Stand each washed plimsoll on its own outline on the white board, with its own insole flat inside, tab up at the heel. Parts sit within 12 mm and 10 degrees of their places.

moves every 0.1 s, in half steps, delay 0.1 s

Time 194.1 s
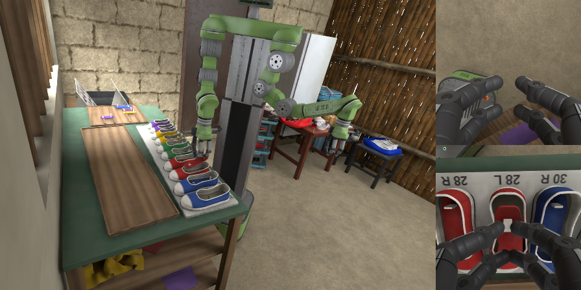C526 R496631483499600499549500413005t519489645i518510645m482506646r482496646e495591558 L660621516500600500490500401012t518515647i518486647m482486647r482514647e603585562

R498536502
R500534502498500500500
R503528504495500507500
R503522506494500511500t500510495i500485493m500484491r500517491
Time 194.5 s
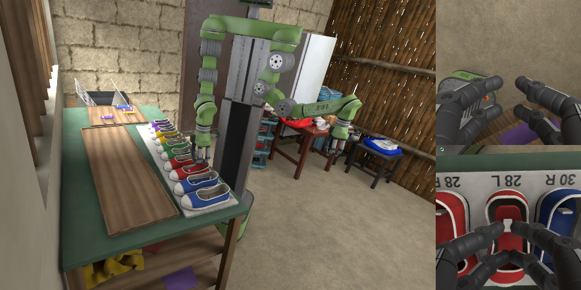C526 R496639483498600499549500413005t519489645i518510645m482506646r482496646e495593559 L660621516500600500490500401012t518515647i518486647m482486647r482514647e603585562

R503516507492500512500t500504499i500495498m500494498r500506498
R503510506494500509500t500499500i500501500m500501500r500499500
Rt500499500i500501500m500501500r500499500
R500500502t500498500i500501500m500501500r500498500
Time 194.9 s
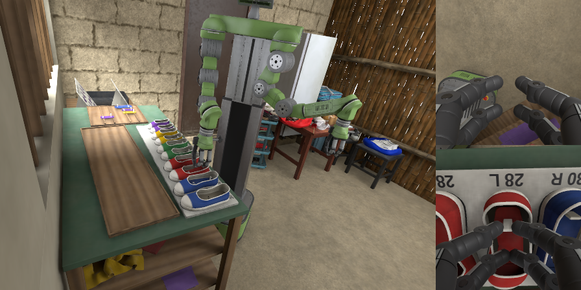C526 R497641484491599495549500413008t519487646i518512646m482508646r482494647e497596562 L660621516500600500490500401012t518515647i518486647m482486647r482514647e603585562

Rt500498500i500502500m500502500
Rt500497499i500503499m500503499r500497499
hold
Rt500499500i500501500m500505500r500495500
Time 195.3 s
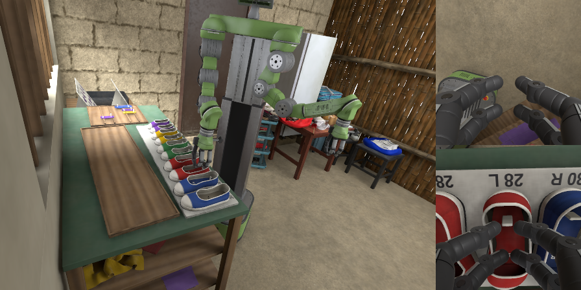C526 R497641484491599495549500413013t519484646i518514645m482510646r482492646e497596562 L660621516500600500490500401012t518515647i518486647m482486647r482514647e603585562

Ri500501501m500505501r500493501
Rr500494501
R498496502t500500501i500501501m500503501
R498480502r500498500
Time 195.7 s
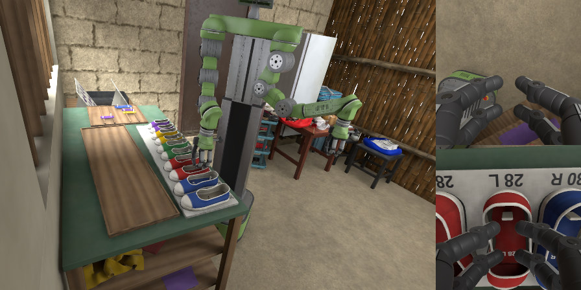C526 R497641484491599495549500413016t519484646i518516646m482515646r482485647e497596562 L660621516500600500490500401012t518515647i518486647m482486647r482514647e603585562

R496464503502500498500t500497500i500504500m500504500r500495500
R487456509503500493500t500497500m500504500
R474458515504500491500i500503500
R450472528504500491500
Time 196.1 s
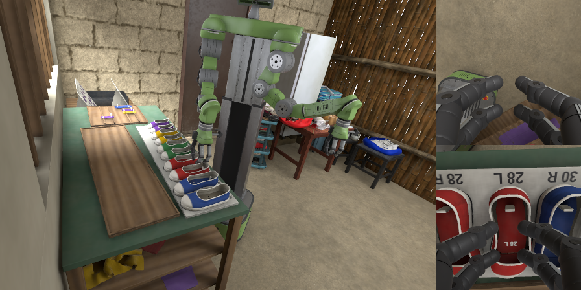C526 R495633485495600497549499413022t519481646i518519646m482519647r482481647e495594561 L660621516500600500490500401012t518515647i518486647m482486647r482514647e603585562

R426490541505500493500
R406500551505500495500
R397500556503500495500
R393498559
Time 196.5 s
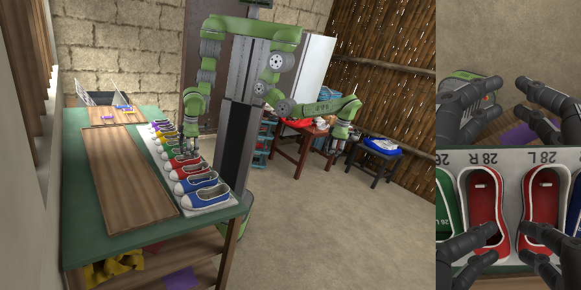C526 R479632493499600499549500413022t519481646i518519646m482519647r482480647e489595565 L660621516500600500490500401012t518515647i518486647m482486647r482514647e603585562

R393498559500500502500
R393500559501500504500
R393500559499500506500
R393500559
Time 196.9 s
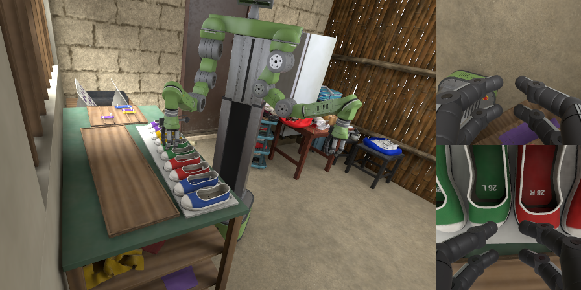C526 R453632507498600498549499413022t519481646i518519646m482519647r482480647e479598576 L660621516500600500490500401012t518515647i518486647m482486647r482514647e604585562

R393500559499500506500
R393500559499502506500
R393500559499502506500
R393498559497500507500
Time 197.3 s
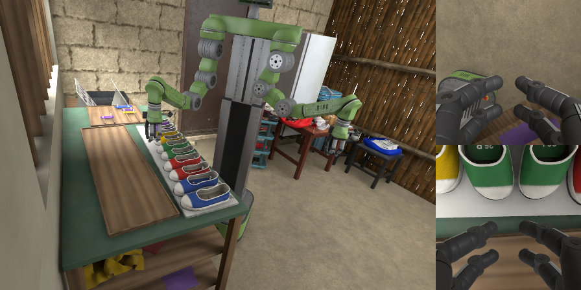C526 R433632518496600497548500412022t519481646i518519646m482519647r482480647e474598580 L660621516500600500490500401012t518515647i518486647m482486647r482514647e604585562

R393498559
R393500559499500504500
R393500559497500507500
R395500559497502507500
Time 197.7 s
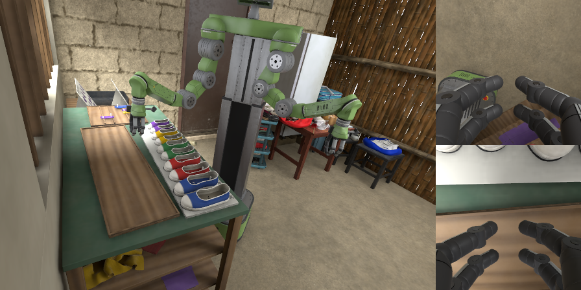C526 R410632531493600495548500412022t519481646i518519646m482519647r482480647e466598584 L660621516500600500490500401012t518515647i518486647m482486647r482514647e604585562

R397500556497502507500
R406500553
R419500546499500504500
R443498531499500504500
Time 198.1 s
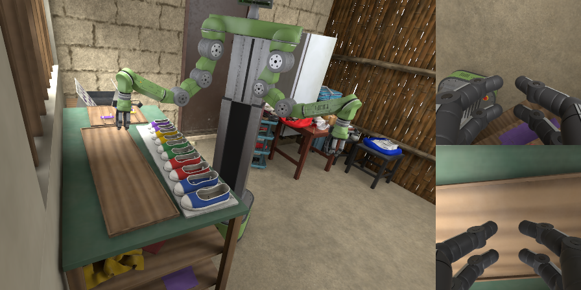C526 R386632543489599494548499412022t519481646i518519646m482519647r482480647e454595587 L659621516500600500490500401012t518515647i518486647m482486647r482514647e604585562

R467498521
R486498511
hold
hold
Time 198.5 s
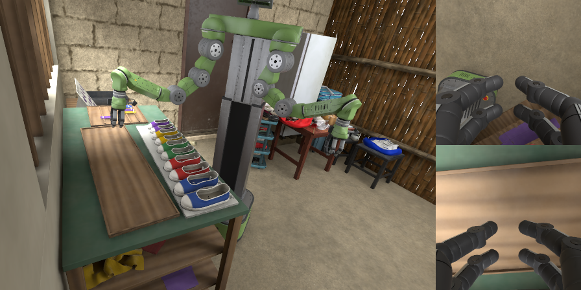C526 R382632546488599493548500412022t519481646i518519646m482519647r482480647e452594588 L659621516501600500490500401012t518515647i518486647m482486647r482514647e604585562

hold
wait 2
R502500500
Re511474504
Re511474504
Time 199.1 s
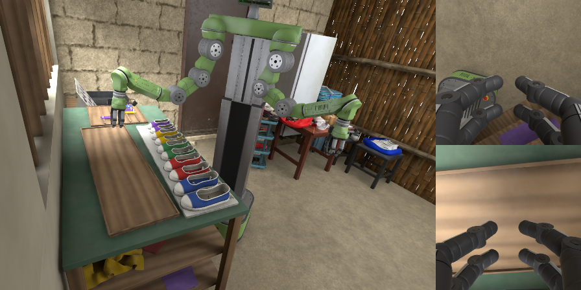C526 R382632546488599493548500412022t519481646i518519646m482519647r482480647e452595588 L659621516501600500490500401012t518515647i518486647m482486647r482514647e604585562

R502498502
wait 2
B497496500
B490488500
B482478500
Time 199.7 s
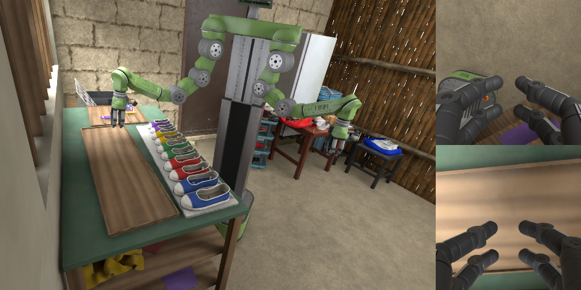C526 R382632546488599494548500412022t519481646i518519646m482519647r482480647e451595590 L659622516500600500490500401012t518515647i518486647m482486647r482514647e602585564

B476470500
B470463501
B465457501
B461453500
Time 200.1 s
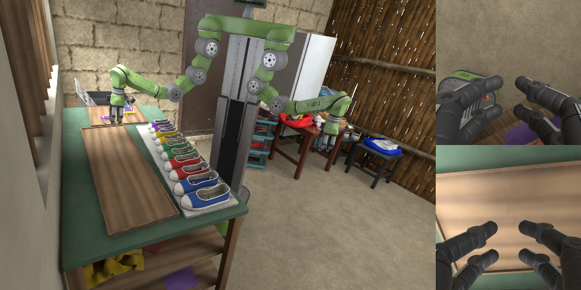C526 R373632562488599493548500412022t519481646i518519646m482519647r482480647e441595607 L650621533500600500490500400012t518515647i518486647m482486647r482514647e592585582

B459450500
B458448501
B458448501
B460450500
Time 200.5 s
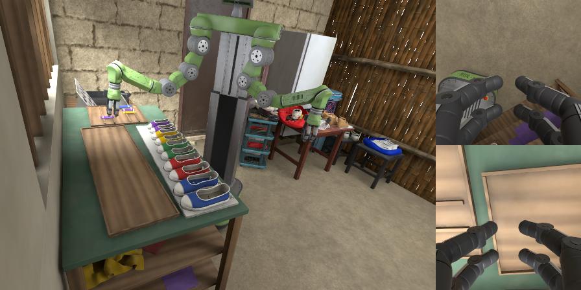C526 R359632586488599493548500412022t519481646i518519646m482519647r482480647e427595632 L637621557500600500490500400012t518515647i518486647m482486647r482514647e579585606

B462454500
B466458501
B471464501
B477471500
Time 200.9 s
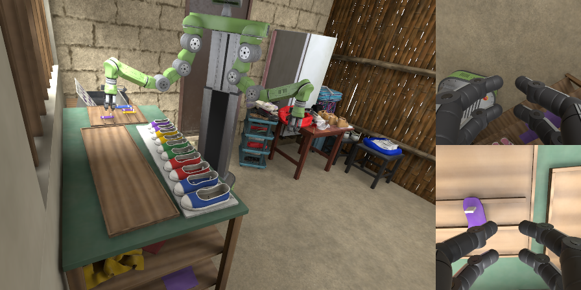C526 R347633606488599493548500412022t519481646i518519646m482519647r482480647e417595648 L625621577501600500490500400012t518515647i518486647m482486647r482514647e569585623

B483480500
B490489500
hold
hold
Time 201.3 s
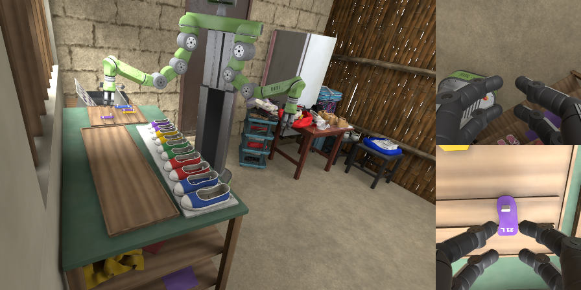C526 R341633617488599493548499412022t519481646i518519646m482519647r482480647e412595659 L619621588501600500490500400012t518515647i518486647m482486647r482514647e564585633

hold
hold
hold
hold
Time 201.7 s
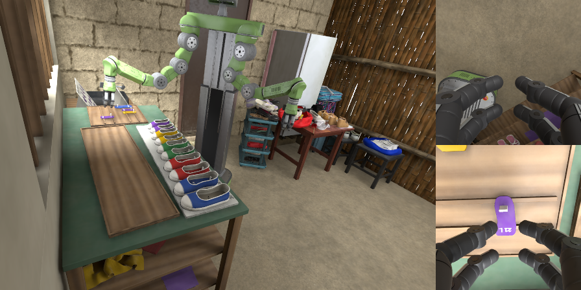C526 R342632616488599494548500412022t519481646i518519646m482519647r482480647e412595659 L620622587500600500490500400012t518515647i518486647m482486647r482514647e563585633

hold
hold
hold
R500514500500498500500
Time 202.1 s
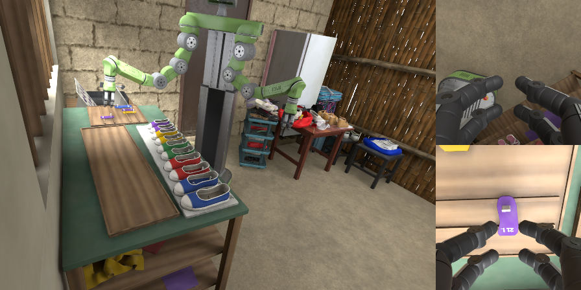C526 R342633616488599493548500412022t519481646i518519646m482519647r482480647e412595659 L619621588501600500490500400012t518515647i518486647m482486647r482514647e563585634

R498530502500496500500
R497544505500494500500
R496552503
R498546502
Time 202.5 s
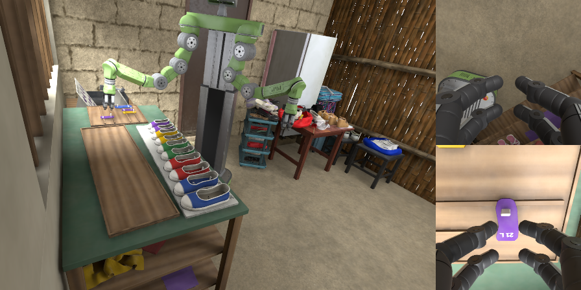C526 R341638616489599493551500414022t519481646i518519646m482519647r482480647e412596659 L619621588500600500490500400012t518515647i518486647m482486647r482514647e563585633

R500536502t500502500i500498500m500497500r500503500
R502522502t500505500i500496500m500495500r500505500
R502512502i500496500m500495500r500505500
Rt500505500i500495500m500495500r500505500
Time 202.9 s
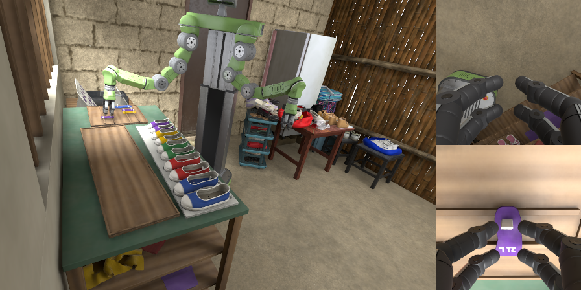C526 R341647617489599493551500414019t519483646i518518646m482517647r482482647e413598660 L619621588501600500490500400012t518515647i518486647m482486647r482514647e563585633

R500500502t500505500i500495500m500495500r500505500
Rt500505500i500495500m500495500r500505500
Rt500499500i500501500m500495500r500506500
Rm500494500r500506500
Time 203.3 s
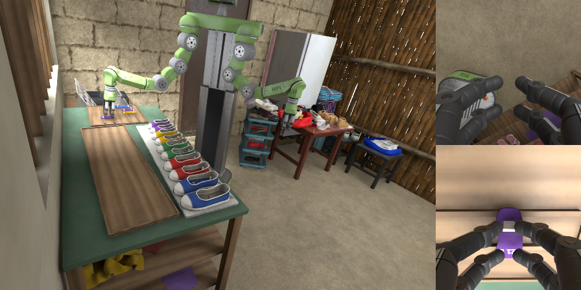C526 R341648617488599493551500414011t519488647i518515647m482511647r482489647e413598660 L619621588501600500490500400012t518515647i518486647m482486647r482514647e563585633

Rm500494500r500506500
Rt500505499i500494498m500496498r500504498
Rt500511496i500485494m500489493r500512493
Rt500516493i500477490m500481488r500519488
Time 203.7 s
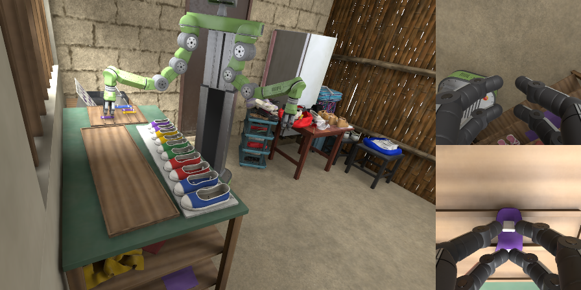C526 R341648617488599493551500414011t519488647i518514647m482507647r482494647e413598660 L619621588501600500490500400012t518515647i518486647m482486647r482514647e563585633

Rt500516492i500476488m500480488r500520488
Ri500477489m500480489
Rt500511495i500484493m500484492r500516492
Rt500509496i500486494m500481490r500518490
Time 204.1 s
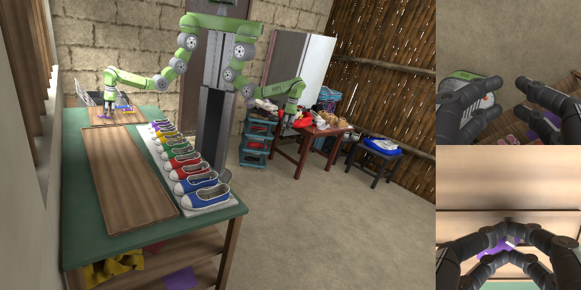C526 R341648617488599493551500414000t519494644i518505643m482505645r482495645e413598660 L619621588501600500490500400012t518515647i518486647m482486647r482514647e563585633

Rt500496503i500505504m500501502r500499502
Rt500500502i500502503m500498501r500501501
Rt500501502i500500502m500498501
Rt500504501i500497501r500503500
Rt500504498i500493497m500491496r500509496
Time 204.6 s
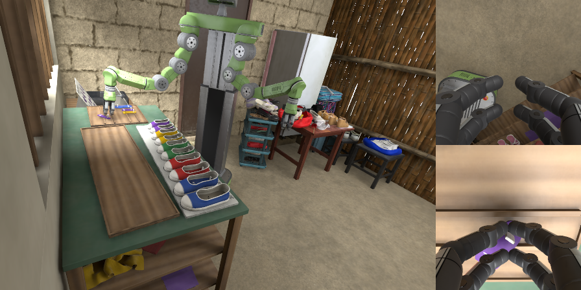C526 R341648617488599493551500414000t519493647i518508647m482507647r482493647e413598660 L619621588501600500490500400012t518515647i518486647m482486647r482514647e563585633

Rt500511494i500484492m500482491r500518491
Rt500508496i500488495m500487494r500513494
Rt500504498i500495498m500493497r500507497
R500488502502500498500t500503499m500494498r500506498
R500472502501500496500i500496498
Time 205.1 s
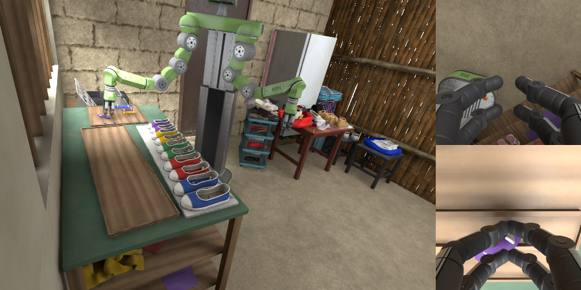C526 R341647617489599493551500414000t519494646i518506646m482506647r482494647e413598660 L619621588501600500490500400012t518515647i518486647m482486647r482514647e563585633

R500450500503500493500t500503498m500494497r500506497
R500436500506500491500t500503498r500506497
R498438500506506491500t500500499i500499499m500498498r500502498
R496454501506512491500t500493500i500507500m500507499r500493499
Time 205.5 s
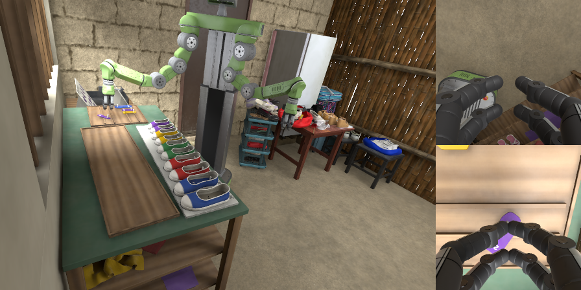C526 R341636616494600496551500414000t519494646i518506646m482506647r482494647e410594658 L619621588501600500490500400012t518515647i518486647m482486647r482514647e563585633

R496478501504524491500t500487501i500513501m500514500r500486500
R492494500501538496500t500488500i500513500m500514500r500486500
R490504502499550504500i500509500
R490504502498558511500i500504500m500504500r500496500
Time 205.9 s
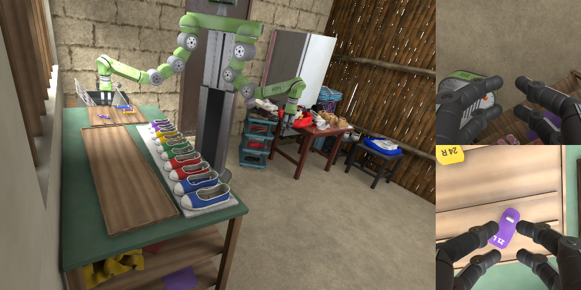C526 R339633616496600499525500403022t519481646i518519646m482520646r482480646e405590655 L619621588501600500490500400012t518515647i518486647m482486647r482514647e563585633

R492504500498556513500t500499500m500501500
R492504500499550515500
R494504501500538512500r500501500
R496504503499524506500t500501500i500499500m500499500
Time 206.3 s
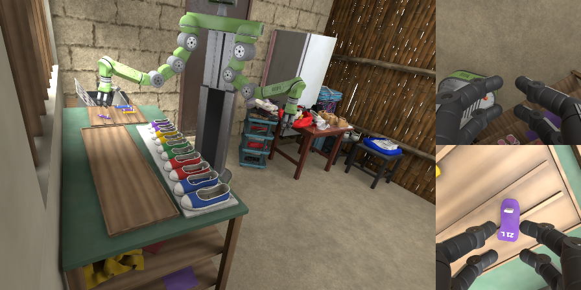C526 R337634616488599501491500400024t519480646i518520647m482521646r482479646e407592655 L619621588501600500490500400012t518515647i518486647m482486647r482514647e563585634

hold
R500500502500504502500
hold
hold
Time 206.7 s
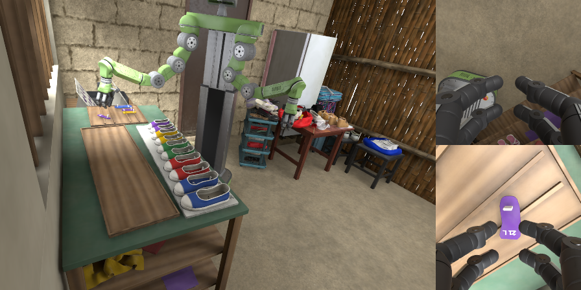C526 R337634616486599503483500401022t519481646i518519646m482520646r482480646e408593655 L619621588501600500490500400012t518515647i518486647m482486647r482514647e563585633

R502514502490498512500
R505530503482498524500
R507544507481498526500
R505548505482500524500
